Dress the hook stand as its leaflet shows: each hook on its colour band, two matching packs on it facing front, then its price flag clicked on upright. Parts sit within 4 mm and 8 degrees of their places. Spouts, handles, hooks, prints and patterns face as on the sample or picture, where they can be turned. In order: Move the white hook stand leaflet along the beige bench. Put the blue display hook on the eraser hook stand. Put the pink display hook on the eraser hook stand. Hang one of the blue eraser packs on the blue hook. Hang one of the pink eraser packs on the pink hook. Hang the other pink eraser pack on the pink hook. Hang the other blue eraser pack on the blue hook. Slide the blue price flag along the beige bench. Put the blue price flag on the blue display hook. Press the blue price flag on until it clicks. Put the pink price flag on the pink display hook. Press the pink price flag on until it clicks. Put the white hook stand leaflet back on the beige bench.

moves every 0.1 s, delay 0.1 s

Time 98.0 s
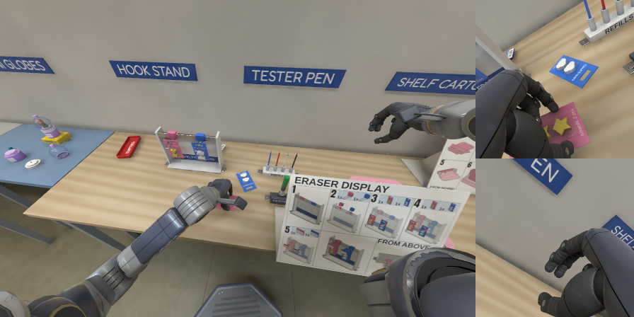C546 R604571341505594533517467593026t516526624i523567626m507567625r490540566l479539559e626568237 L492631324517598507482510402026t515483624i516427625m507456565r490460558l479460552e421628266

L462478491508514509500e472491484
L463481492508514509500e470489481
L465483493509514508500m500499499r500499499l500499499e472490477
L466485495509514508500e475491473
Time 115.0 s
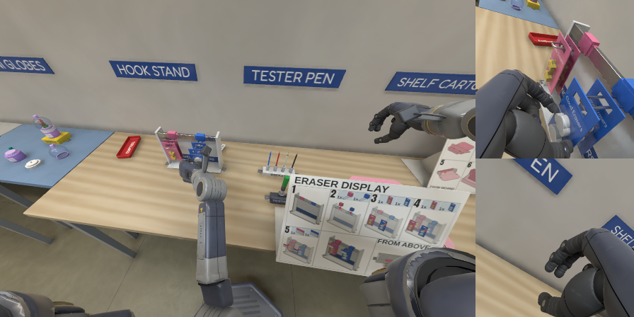C546 R604572342505594533517467593026t516526624i523567626m507567625r490540566l479539559e626567237 L461619362511551585599501487025t515481625i514427626m507455563r490457556l478458551e492623243

L501498510e510491509
L500500509e511490508
L500500504
hold
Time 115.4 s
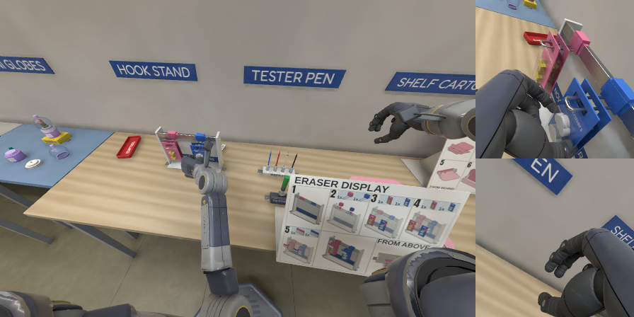C546 R604571341505594533517467593026t516526624i523567626m507567625r490540566l479539559e626567237 L462619367511551585599501487025t515481625i514427626m507455563r490457556l478458551e495620247

hold
hold
L499501499501500500500e501499499
L499503500502500501500t501489498i502511498e501499497
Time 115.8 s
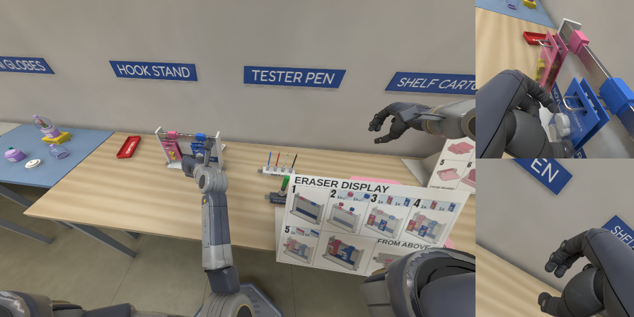C546 R604571341505594533517467593026t516526624i523567626m507567625r490540566l479539559e626567237 L462619367511551586599501487025t515481625i514427626m507455563r490457556l478458551e495620246

Lt500493499i501507499m500500502r500501502l500501501e501500498
L499502499t500500499i501499500m500501507r500501503l501502505
L499501499t499505500i500494500m500502508r500502508l501502506
Lt499506500i500493500m500500506r500501505l501502507
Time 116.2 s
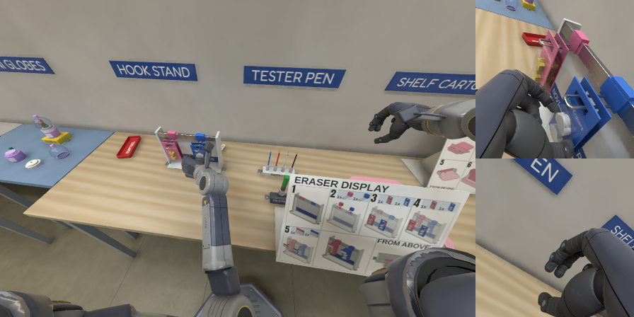C546 R604571342505594533517467593026t516526624i523567626m507567625r490540566l479539559e626567237 L462620367510550586599502487026t515482624i515425626m507457569r490459560l478460555e495620246

Lm499500506
Lt500502500r500500502
Lr500500502l500500501
Lr500500502l500500501
L499499498r500500502
